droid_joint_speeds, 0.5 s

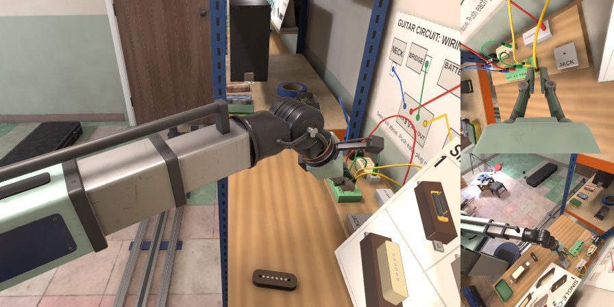R joints 82 94 90 93 -3 -52 49, 155 -785 107, 6 -66 -75, -76 46 -47, 10. Torso joints 642. Base. Camera -258 -369 510, 79 -30 -53, -36 -93 -1

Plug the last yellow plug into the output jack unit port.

[-0.01, -0.07, 0.019, 0.019, -0.37, -0.10, -0.29, 1.00, 0.000, 0.000, 0.000, 0.000]
